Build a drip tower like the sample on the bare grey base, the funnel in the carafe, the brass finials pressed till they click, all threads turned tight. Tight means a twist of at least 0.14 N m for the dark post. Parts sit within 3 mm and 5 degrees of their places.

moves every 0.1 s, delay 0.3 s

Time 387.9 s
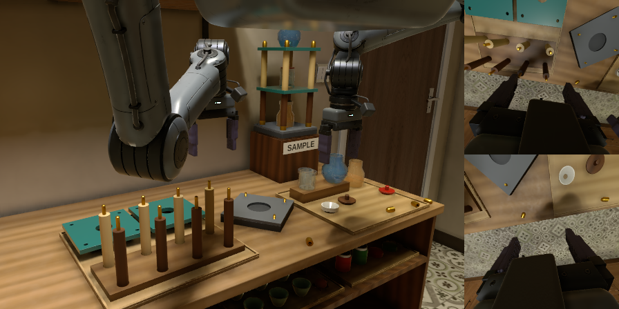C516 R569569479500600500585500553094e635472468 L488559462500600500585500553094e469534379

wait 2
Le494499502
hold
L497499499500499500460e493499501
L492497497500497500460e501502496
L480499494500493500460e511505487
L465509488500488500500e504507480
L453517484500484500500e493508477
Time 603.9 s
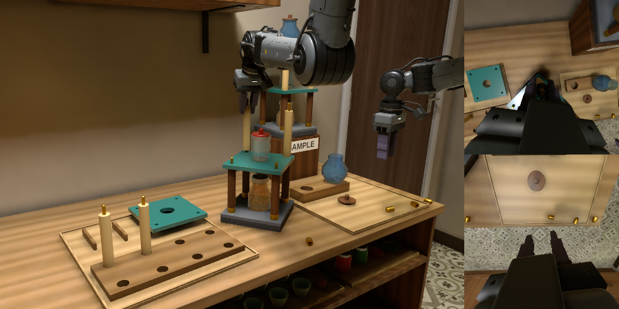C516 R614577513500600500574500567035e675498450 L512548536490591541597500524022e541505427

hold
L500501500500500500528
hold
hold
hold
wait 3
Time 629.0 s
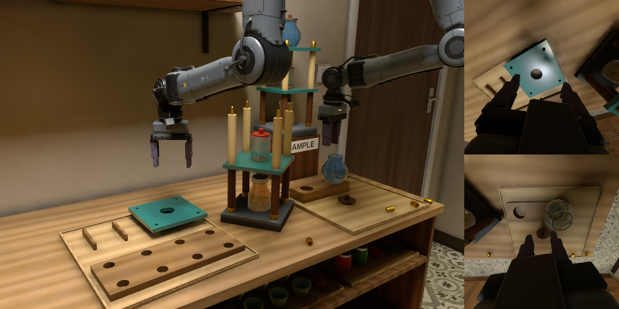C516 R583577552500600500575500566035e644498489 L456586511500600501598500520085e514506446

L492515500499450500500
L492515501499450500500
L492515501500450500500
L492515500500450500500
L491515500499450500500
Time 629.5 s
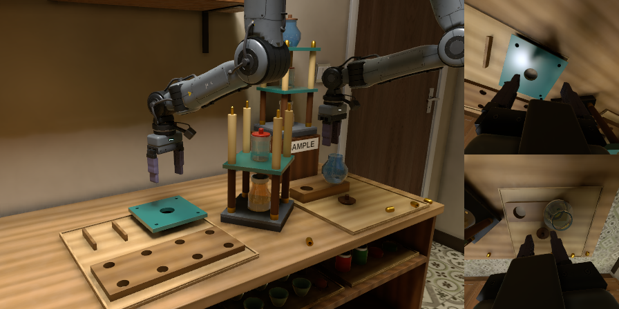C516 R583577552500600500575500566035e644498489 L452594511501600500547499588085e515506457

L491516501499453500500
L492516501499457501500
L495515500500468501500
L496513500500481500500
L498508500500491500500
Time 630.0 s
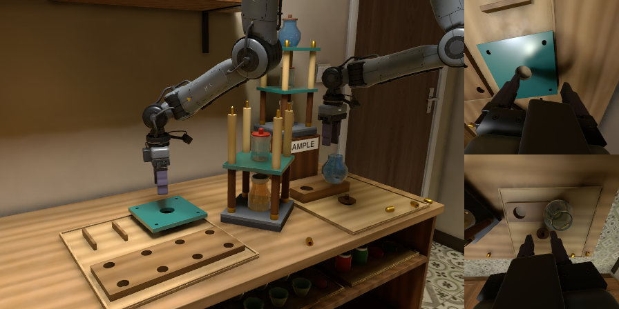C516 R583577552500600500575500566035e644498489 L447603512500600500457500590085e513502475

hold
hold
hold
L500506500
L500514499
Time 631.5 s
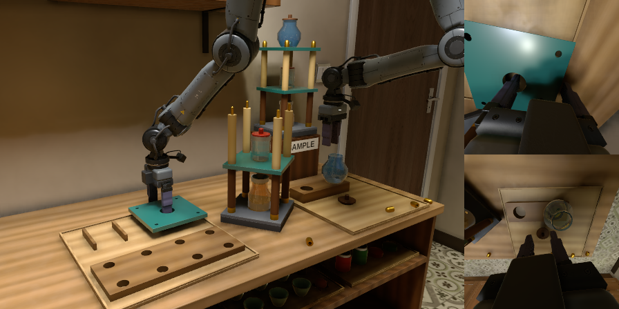C516 R583577552500600500575500566035e644498489 L446617511500600500442500582085e502500480

hold
L500500500500500500460
L500501500500500500460
L500501500500500500490
L500501500500500500490
L500501500500500500490
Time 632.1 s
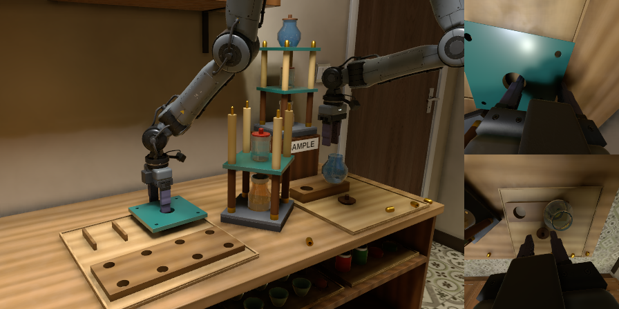C516 R583577552500600500575500566035e644498489 L446617511500600500442500582068e502500480

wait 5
L500491499499501500500
L501479497499502500500
L505465491500504500500e535507483
L509454483500506500500e540511464
L513449478500509500500e536510454
L515447478500511500500e528507452
L514446479500511500500e517504451
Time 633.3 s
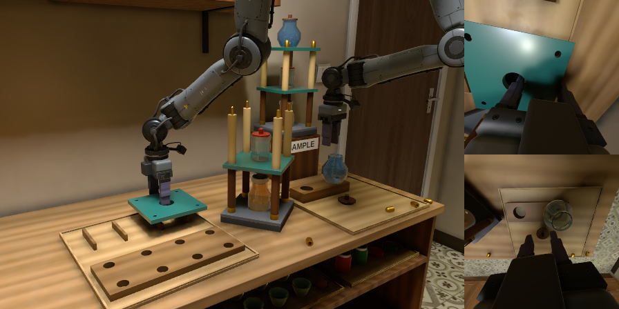C516 R583577552500600500575500566035e644498489 L447605508500600500446500584068e516503471

L514446478500511499500
L514446477499512499500
L514446477499513499500
L514447477500513499500
L514447478500513500500
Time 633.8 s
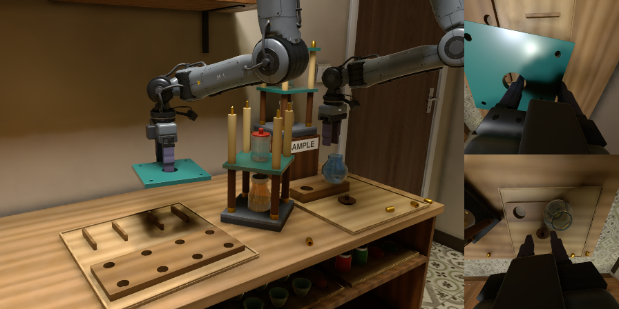C516 R583577552500600500575500566035e644498489 L455575496500600500464499593068e524505442

L518447480499513500500
L523448484499514500500
L533456495500514499500
L543465507500513499500
L548478518499513500500
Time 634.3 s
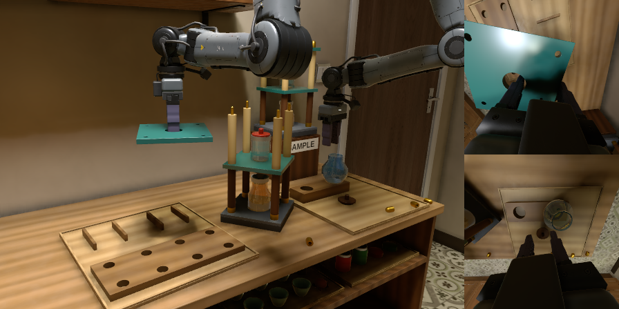C516 R583577552500600500575500566035e644498489 L465546485499600500488500599068e517498414

L550490526499513500500
L551497531500512499500
L551499533500512499500
L550500533500511500500
L549501533500511500500
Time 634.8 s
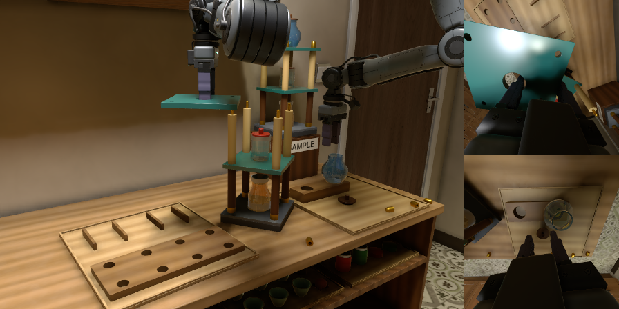C516 R583577552500600500575500566035e644498489 L490532493500600500513500599068e504495408

L549500531500510499500
L544501530500509499500
L526504524500506500500
L508507516500503500500
L500505508
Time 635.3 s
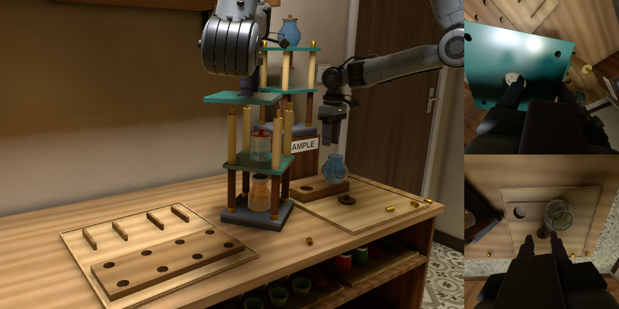C516 R583577552500600500575500566035e644498489 L520532511501600500535500594068e499502427

L499502503
hold
hold
L503501509
L507502518
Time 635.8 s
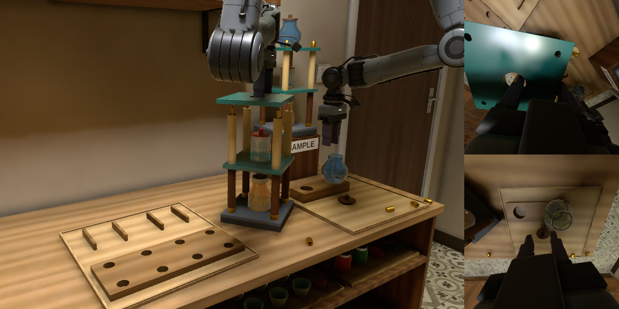C516 R583577552500600500575500566035e644498489 L522534515501600500537499593068e501503431

L509502522499501501500
L508503519
L505504512
L503505505
L501505501
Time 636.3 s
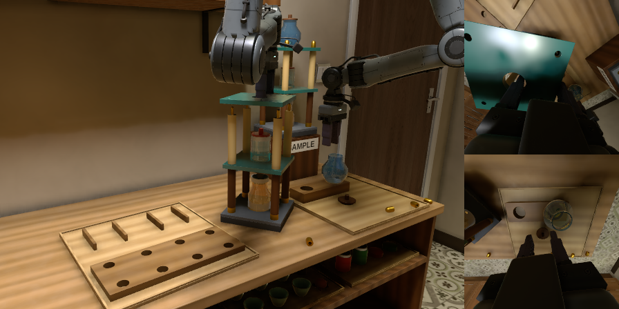C516 R583577552500600500575500566035e644498489 L525535523500600500538500592068e503505440

L500505500
L499505500
L499505500
hold
hold
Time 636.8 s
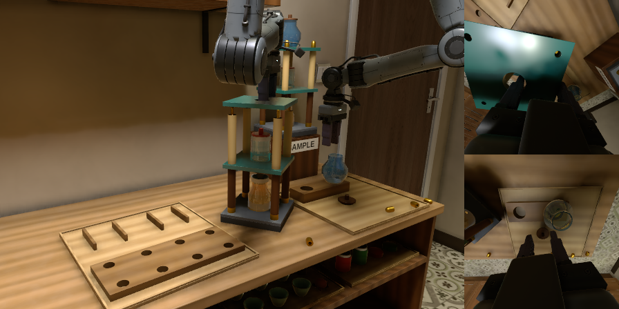C516 R583577552500600500575500566035e644498489 L526539525500600500538500592068e504505441

hold
hold
hold
L501499499
hold
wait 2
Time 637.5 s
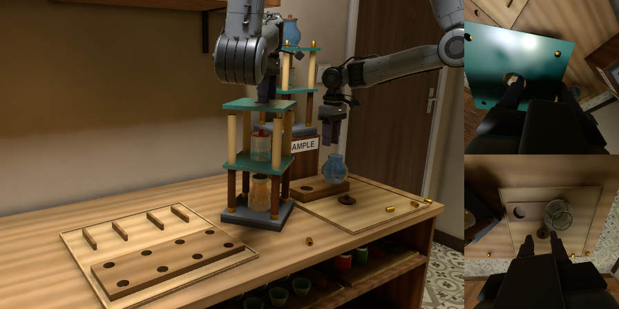C516 R583577552500600500575500566035e644498489 L526540525500600500538500593068e504505440

L499503500
L499508500
L500510500
L500508499
L500504499
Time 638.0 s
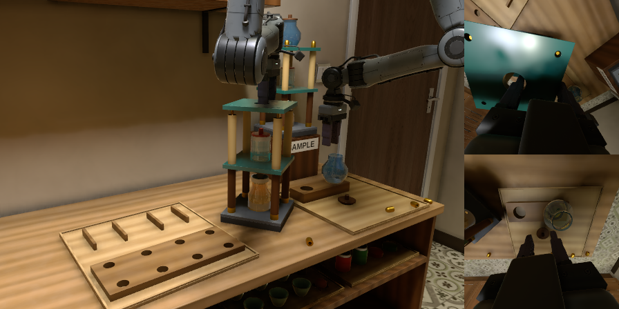C516 R583577552500600500575500566035e644498489 L526541525500600500538500593068e504505440

L500501500
hold
hold
L500500500500500500517
hold
hold
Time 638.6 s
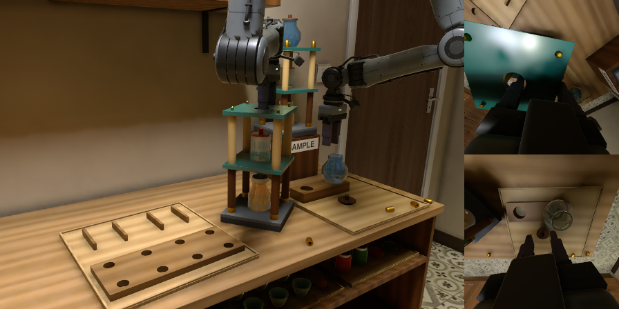C516 R583577552500600500575500566035e644498489 L526544525500600500538500593068e504505439

hold
hold
hold
hold
hold
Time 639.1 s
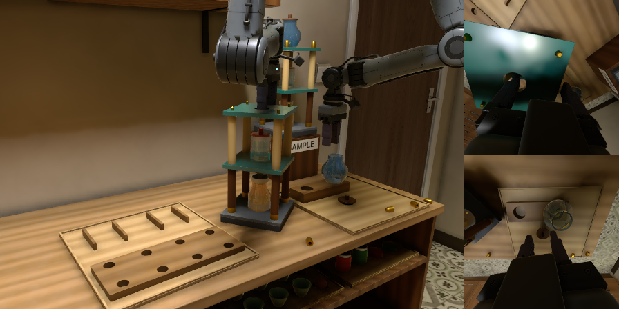C516 R583577552500600500575500566035e644498489 L526544525500600500538500593085e504505439

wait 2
Re503501505
R500499497500501500496 L500497500
R501497491499502499500 L500489500
R500500479498504499500 L501482493500499500500
R500509464498508499500 L505479479500496500500
R501517451498511498500 L500482467500494500500
R501521445497512498500 L477491465500493500500
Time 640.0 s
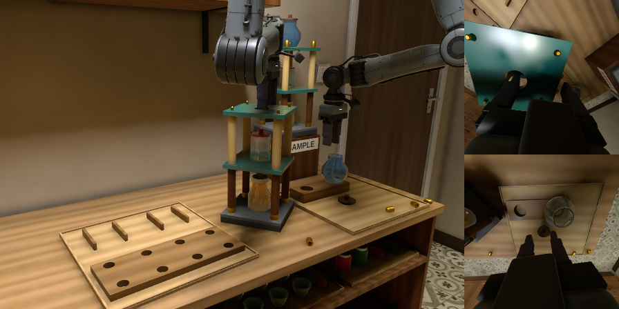C516 R583576548501600499577500564035e647497489 L526539524500600500537500593085e503505439

R499522444496513498500 L457498467500492500500
R497521443495515498500 L451500468499491500500
R494521444495515498500 L451500469499490500500
R488522445495515498500 L450500469500489500500
R481523448495515499500e479505487 L449501469500489501500
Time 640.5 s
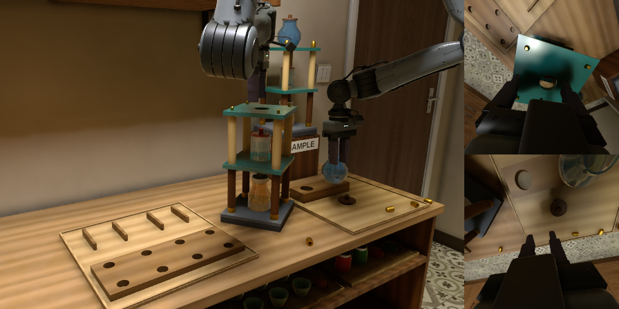C516 R583587518504600492590500543031e656493491 L512534506500600500524500597085e498500419

R474522451495515499500 L449501469500490501500
R469522455495515499500 L448502473500490501500
R463521457495514499500 L446507479500489501500
R461520461496513500500 L446513491499489501500
R461520464496512500500 L449520509499489501500
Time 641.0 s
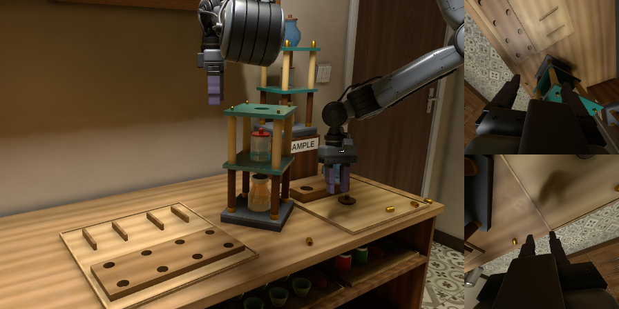C516 R571600490503598481599500515031e643496483 L484535490501600500504499600085e509494407

R467518468496510500500 L455525524500490501500
R477516480498506501500e471502499 L463528535500491500500
R489512490499503500500e485503505 L470529541500491500500
R496506497 L473528543500492501500
L478525537500493501500
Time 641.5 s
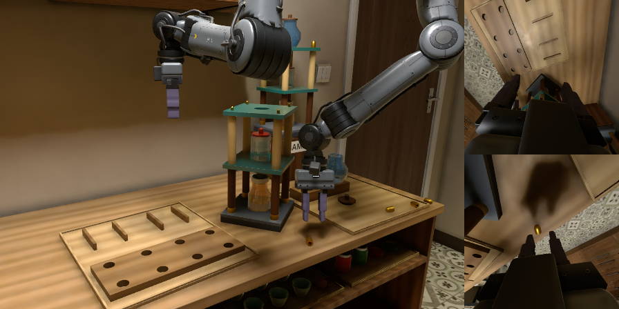C516 R552611471499597475600500495031e620498478 L458546496500600500484500599085e509503426

L486521524500496500500
L493516513500498500500
L497508506
hold
hold
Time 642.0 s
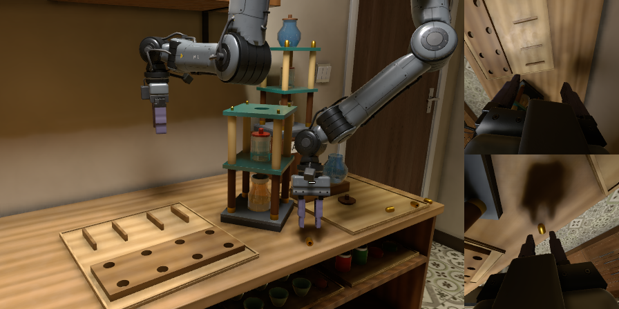C516 R551612471499597474600500494031e618499479 L448558512500600499474501596085e505506446

L501500500
hold
hold
R501500500
hold
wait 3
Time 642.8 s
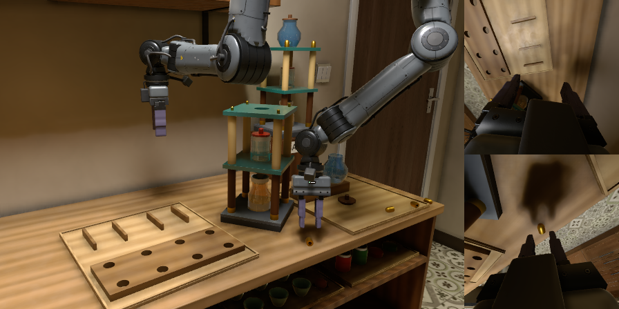C516 R551612471499597474600500494031e619499479 L448559512500600500474500597085e505506446

Re503503506
Re506505511
R500502501
R500508499e496503508
R499514499
R499519500500499501500
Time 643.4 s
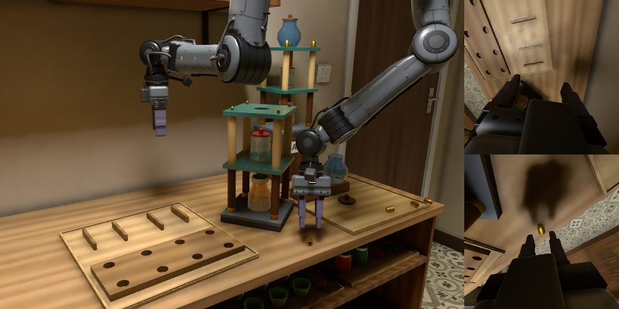C516 R551613471499597474600500494031e620500482 L448559513500600500474500597085e505506446

R499520500
R500516499500499500500
R500510500e492502508
hold
hold
